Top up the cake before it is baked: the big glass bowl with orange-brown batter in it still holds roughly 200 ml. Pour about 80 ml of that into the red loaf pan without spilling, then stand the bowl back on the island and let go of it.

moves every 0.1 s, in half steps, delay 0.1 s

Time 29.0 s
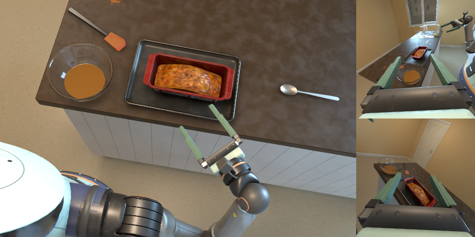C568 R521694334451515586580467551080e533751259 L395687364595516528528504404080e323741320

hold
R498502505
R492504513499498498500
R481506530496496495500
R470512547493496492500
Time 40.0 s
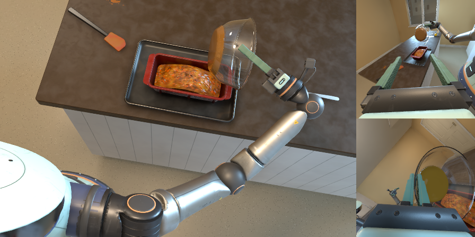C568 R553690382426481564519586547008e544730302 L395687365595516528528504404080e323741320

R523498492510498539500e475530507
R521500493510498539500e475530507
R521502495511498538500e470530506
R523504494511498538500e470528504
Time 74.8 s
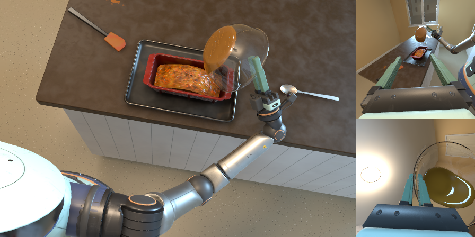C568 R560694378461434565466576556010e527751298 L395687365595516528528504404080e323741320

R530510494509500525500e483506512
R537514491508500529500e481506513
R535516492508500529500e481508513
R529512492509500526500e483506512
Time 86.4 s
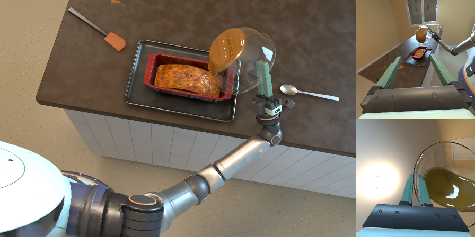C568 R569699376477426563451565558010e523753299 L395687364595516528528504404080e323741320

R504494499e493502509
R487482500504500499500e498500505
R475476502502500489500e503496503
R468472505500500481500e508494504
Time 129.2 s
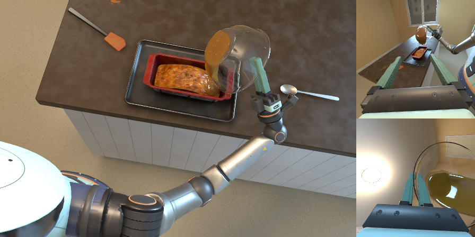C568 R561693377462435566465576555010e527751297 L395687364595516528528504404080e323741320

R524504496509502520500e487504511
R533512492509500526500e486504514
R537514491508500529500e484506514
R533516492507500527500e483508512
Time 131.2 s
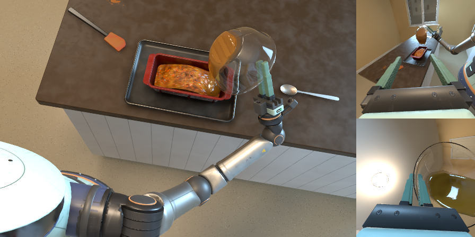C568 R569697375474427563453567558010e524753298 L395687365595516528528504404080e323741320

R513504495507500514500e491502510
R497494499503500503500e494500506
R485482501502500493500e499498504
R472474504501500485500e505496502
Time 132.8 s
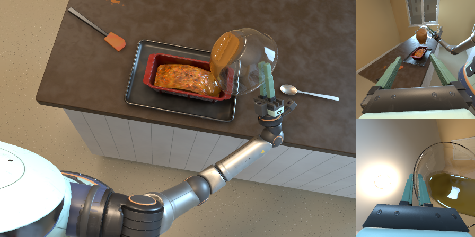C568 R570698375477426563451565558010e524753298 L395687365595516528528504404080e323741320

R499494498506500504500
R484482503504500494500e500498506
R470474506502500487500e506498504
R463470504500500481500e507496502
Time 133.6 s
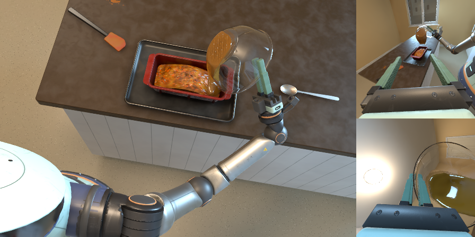C568 R562694377463434566465575556010e527751297 L395687364595516528528504404080e323741320

R508496497505500509500e493502509
R523504494507500521500e487506511
R531510491509500525500e485506512
R521506495507500519500e487504511
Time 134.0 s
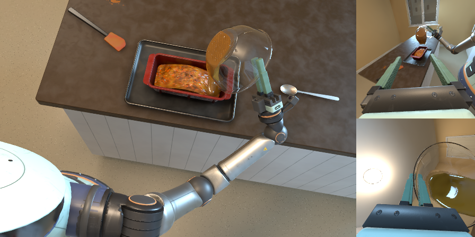C568 R564695376467431564460572557010e526752297 L395687364595516528528504404080e323741320

Re492502507
Re494502506
Re494502506
Re494500508
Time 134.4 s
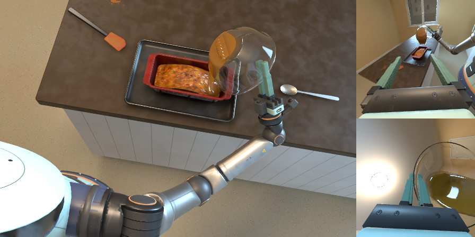C568 R566696376470429564457570557010e525752297 L395687364595516528528504404080e323741320

Re494500508
Re494502508
R509500497507500513500e491504510
R525510493508500523500e485506512
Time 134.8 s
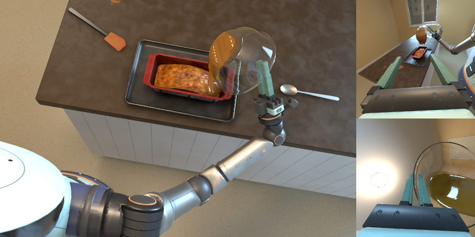C568 R567696376470429564457570557010e525752298 L395687364595516528528504404080e323741320

R526512495508502523500e485506512
R518506496506502517500e489504510
R503496497505500507500e494500508
R489486500503500497500e500498506
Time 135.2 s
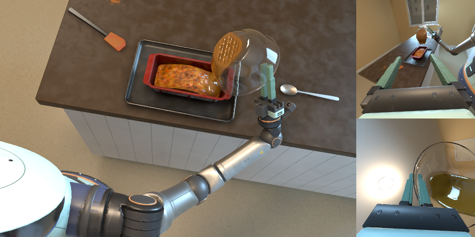C568 R571699375479425563450563559010e524753298 L395687365595516528528504404080e323741320

R476478504502500489500e506496504
R464472506500500483500e507496502
R462472505500500481500e507496502
R463472504500500481500e510496503
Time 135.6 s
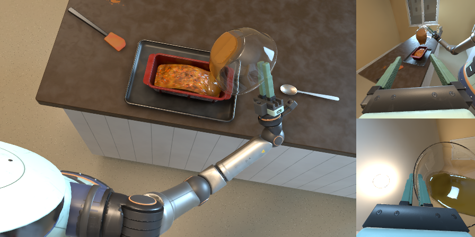C568 R565696376469430565458571557010e526752297 L395687365595516528528504404080e323741319

R475480502502500489500e505496507
R485486501504500494500e501498508
R504494499506500506500e494500508
R520502495506500517500e489504510
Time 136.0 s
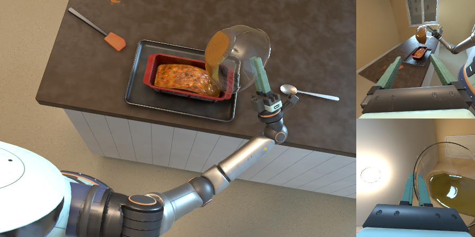C568 R561693377462435565466576556010e527751297 L395687364595516528528504404080e323741320

R530510494507500525500e483506512
R535516492508500529500e481508513
R535516492510500528500e481508513
R530512494509500526500e485506512
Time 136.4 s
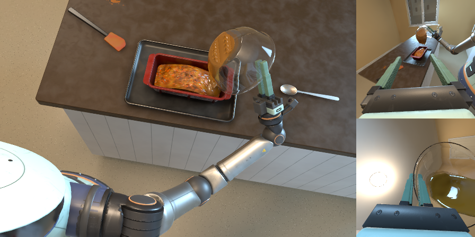C568 R568697375473428564454568558010e524753298 L395687364595516528528504404080e323742320

R518504496e488504508
R503496497e492502507
R487486500503500497500e498498505
R474476505502500489500e503496503
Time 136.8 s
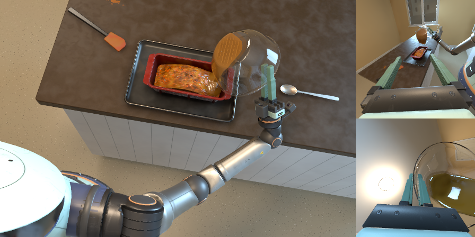C568 R571699375478425563450564559010e524753298 L395687364595516528528504404080e323741320

R466472506500500481500e507496502
R462472505499500479500e507496502
R465476504500500483500e505496502
R472480504502500487500e504496505
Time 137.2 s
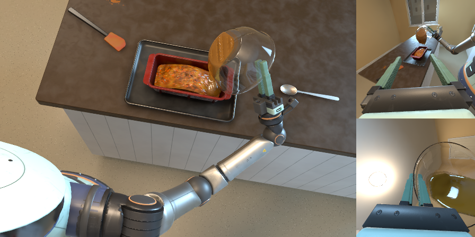C568 R564695376466432565462573556010e526752297 L395687364595516528528504404080e323741320

Re500498506
R504492499506500506500e494502508
R520502495509500518500e489504510
R532510493509500526500e483506512
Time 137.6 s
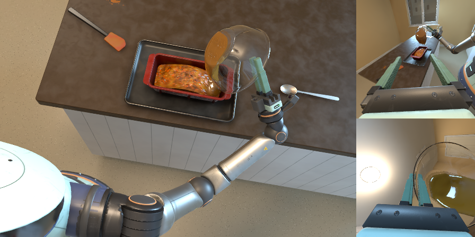C568 R562694376463434565464575556010e527751297 L395687364595516528528504404080e323741320

R535514492508500529500e481508513
R535516492508500529500e481508513
R530512494509502525500e485506512
R518506496506502517500e488504508
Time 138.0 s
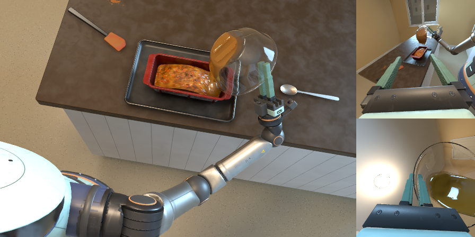C568 R570698375476426563451565558010e524753298 L395687364595516528528504404080e323741320

R501496497505500507500e494502506
R487486500503500497500e500500506
R475476502502500489500e504498505
R466472506500500481500e508494504
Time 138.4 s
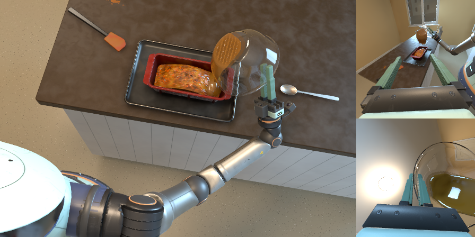C568 R569698375476426563452566558010e524753298 L395687364595516528528504404080e323741320

R462472507499500479500e508494504
R464474506500500481500e508494504
R473478503502500489500e504496505
R487486500503500497500e500498506
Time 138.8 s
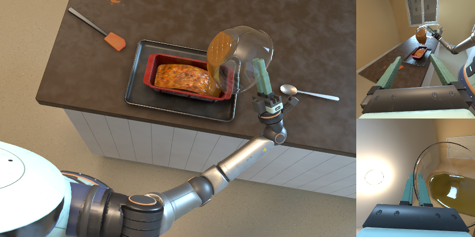C568 R562694377463434566465575556010e527751297 L395687364595516528528504404080e323741320

R503496497505500507500e494502508
R518504496508500516500e489504510
R530510494509500525500e485506512
R537514491508500529500e481508513
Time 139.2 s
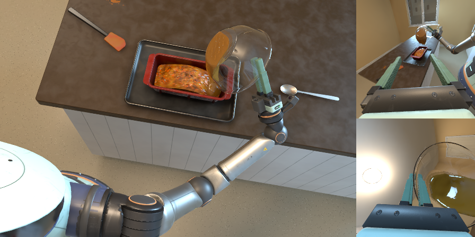C568 R564695376466432565461573557010e526752297 L395687364595516528528504404080e323741320

R535514492509500531500e481508513
R528512494509500525500e485506512
R518506496508500516500e489504510
R505498496e493502509
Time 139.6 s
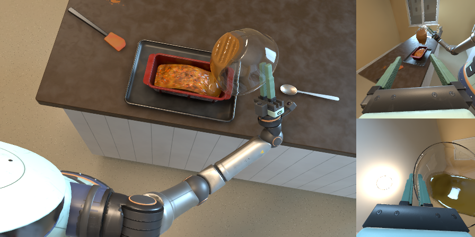C568 R571699375478425562450564559010e524753298 L395687364595516528528504404080e323742320

R487484500503500497500e498498505
R473476503500500487500e503496503
R466472506500500481500e507496502
R462472507501500478500e509496501
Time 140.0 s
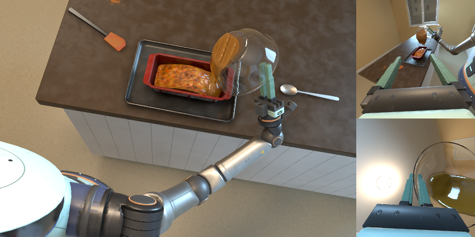C568 R568697375472428564455568557010e525752298 L395687364595516528528504404080e323741320

R464474506502500482500e507496502
R472478504502500487500e501496504
R487488500e498498505
R503494497505500507500e494502508
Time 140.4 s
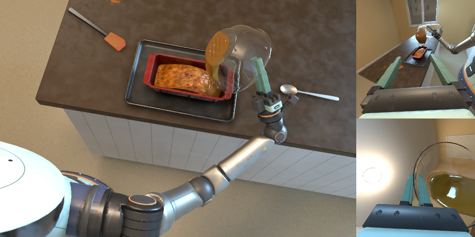C568 R561693377462435566466576555010e527751297 L395687364595516528528504404080e323741320

R520504495507500519500e487506511
R532510493509500525500e483506512
R525506493507502521500e487506511
R509498497e491504510
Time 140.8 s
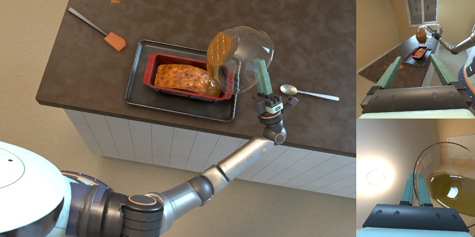C568 R566696376469430564458571557010e525752297 L395687364595516528528504404080e323741320

R499494498e494502508
Re496500508
Re496500508
Re496500508
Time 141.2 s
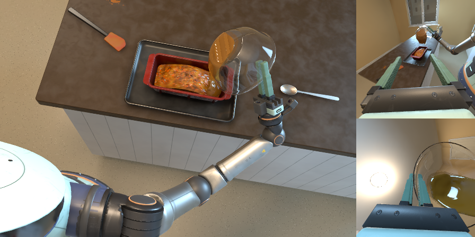C568 R566696376470429564457570557010e525752297 L395687364595516528528504404080e323741320

Re496500508
Re496500508
Re496500508
Re496500508
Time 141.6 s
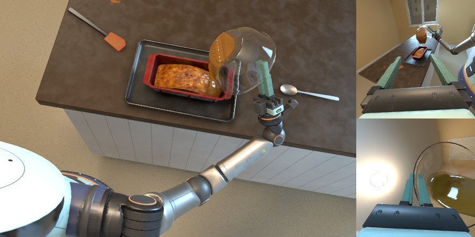C568 R566696376470429564457570557010e525752297 L395687364595516528528504404080e323741320

Re496500508
Re496500508
Re496500508
Re496500508
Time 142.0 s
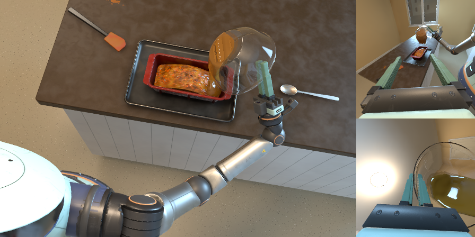C568 R566696376470430564458570557010e525752297 L395687364595516528528504404080e323741320

Re496500508
R509500497507500513500e493502509
R525510493508500523500e487506511
R528514494508500523500e486504514
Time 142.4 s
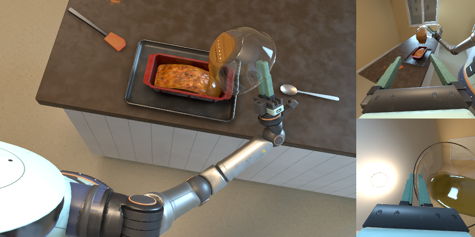C568 R568697375473427563454568558010e524753298 L395687364595516528528504404080e323741320

R518506496506500517500e489504512
R502494499505500507500e494500508
R488486502503500497500e499498504
R475476502502500489500e504496505
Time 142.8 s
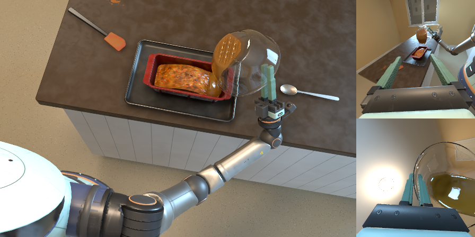C568 R571699375478426563450564559010e524753298 L395687364595516528528504404080e323741320

R465472504500500483500e506498504
R462472505499500479500e507496502
R464476506500500481500e509494501
R473480503502500489500e504496505
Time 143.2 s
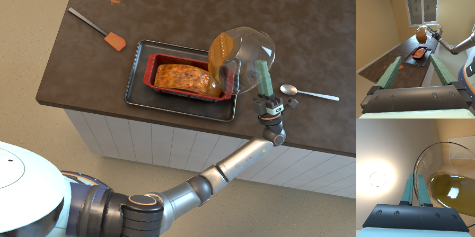C568 R564695376466433565462574556010e527751297 L395687364595516528528504404080e323741320

R487486500505500496500e498500507
R504494499506500506500e494502508
R520502495506500517500e489504510
R530510494507500525500e483506512
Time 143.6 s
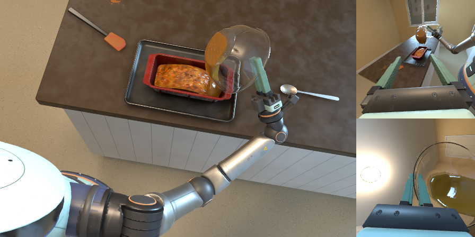C568 R562694376464433565464575556010e526752297 L395687364595516528528504404080e323741320

R535514492510500528500e483506512
R535516492510500528500e483506512
R530512494507500525500e485506512
R516504497506500517500e486504509
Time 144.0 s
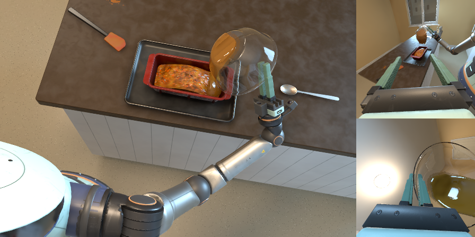C568 R570698375476426563452565558010e524753298 L395687365595516528528504404080e323741320

Re492502507
R487486500503500497500e498500505
R475476502502500487500e503498503
R466470506500500481500e507496502
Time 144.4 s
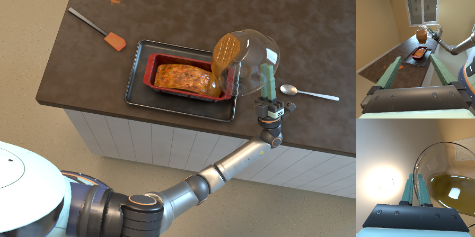C568 R569698375475426563452566558010e525753298 L395687365595516528528504404080e323741320

R462470507499500479500e507494502
R463476504500500483500e506496504
R472480504502500489500e503498503
R488488502e500498506
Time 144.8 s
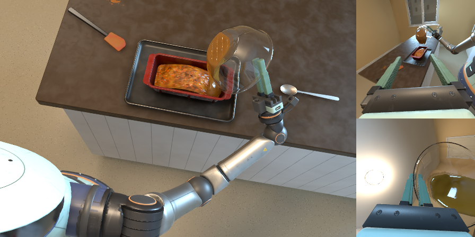C568 R562694376464434566464575556010e527752297 L395687364595516528528504404080e323741320

R503494497506500506500e494500508
R519502493508500516500e489504510
R532510493509500525500e485506512
R536514494508502529500e484508514
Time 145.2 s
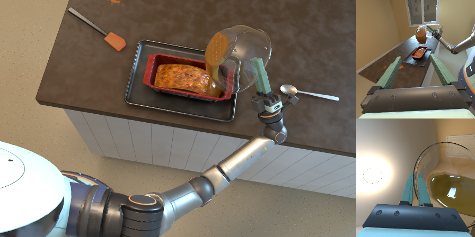C568 R564695376466431564461573557010e526752297 L395687364595516528528504404080e323741320

R535516492508500529500e481508513
R527512493509500525500e485506512
R518506496506500517500e489502510
R504496499505500507500e493500509
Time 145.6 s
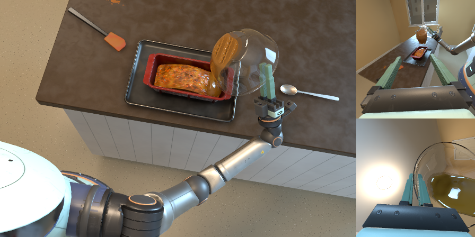C568 R571699375478425562450563559010e524753298 L395687364595516528528504404080e323741320

R487486500503500497500e500500506
R473476503502500489500e503498503
R466472506500500481500e507496502
R463470504499500479500e510494503
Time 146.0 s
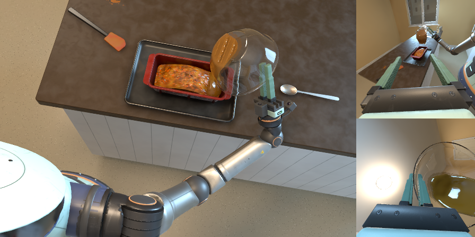C568 R568697375473428564455568558010e525752297 L395687364595516528528504404080e323741320

R464474506500500481500e507494502
R473480503502500489500e501498504
R485488501505500496500e498500507
R504494499506500506500e494502508
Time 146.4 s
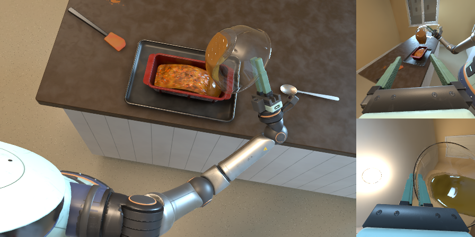C568 R561693377462435566465576555010e527751297 L395687364595516528528504404080e323742320

R520502495506500517500e489504510
R532510493507500525500e482506510
R535514492508500529500e481506513
R535516492510502528500e481508513
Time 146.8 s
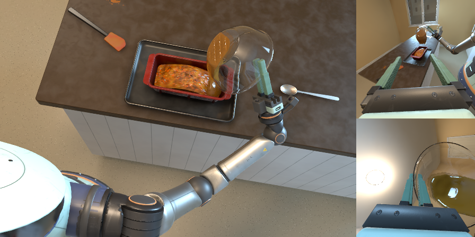C568 R566696376470430564457570557010e525752298 L395687364595516528528504404080e323741320

R528512494509500525500e485506512
R516506497506500517500e489504510
R504496499e493502509
R487486500503500497500e499500504
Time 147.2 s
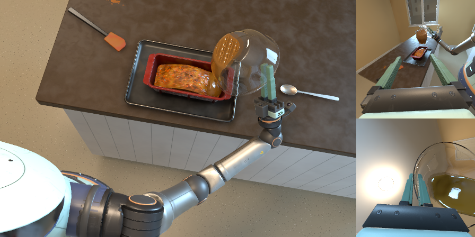C568 R571699375479425563449563559010e524753298 L395687364595516528528504404080e323741320

R475476502502500487500e505496502
R468472505500500483500e507494502
R462472505502500480500e507496502
R463476504500500481500e506496504
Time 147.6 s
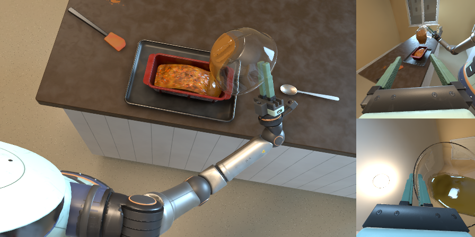C568 R566696376469430564458571557010e526752297 L395687364595516528528504404080e323741320

R473480503502500487500e504496505
Re500498506
R504494499505500507500e494502508
R520502495506500517500e489504510
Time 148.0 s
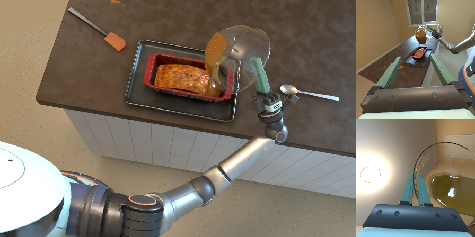C568 R561693377462435565466576556010e527751297 L395687364595516528528504404080e323741320

R530508494509500525500e483506512
R523506494507500521500e485506512
R509500497e490504508
R501494497505502507500e494502506
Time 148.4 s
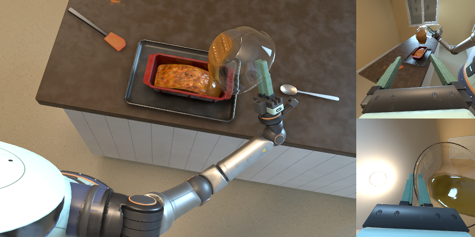C568 R566696376470429564457570557010e525752298 L395687365595516528528504404080e323741320

Re494500506
Re496500508
Re497500510
Re497500510
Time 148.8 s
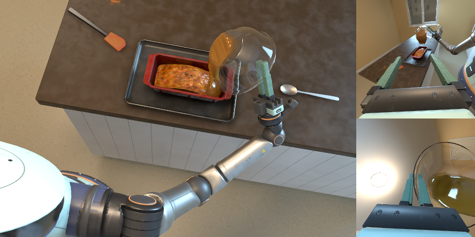C568 R566696376471429564457570557010e525752297 L395687364595516528528504404080e323741319

Re497500510
R508498497505500509500e495502510
R521508495507500521500e489504512
R528512494509500525500e485506512
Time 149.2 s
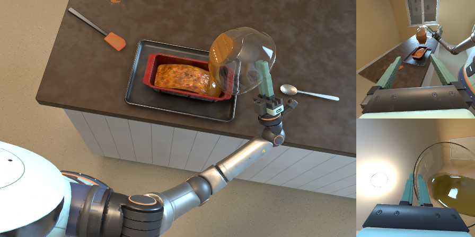C568 R568697375472428564455568558010e524753298 L395687364595516528528504404080e323741320

R520508495507500519500e487504511
R506498498505500509500e493502509
R492488501504500499500e498498507
R478480504502500489500e504496505
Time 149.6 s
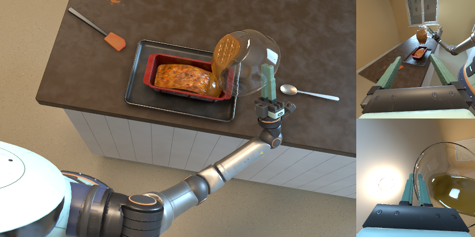C568 R571699375478425563450564559010e524753298 L395687364595516528528504404080e323741320

R468472505500500483500e507496502
R462470505500500481500e507496502
R463472504500500481500e507496502
R472480504502500487500e504496505
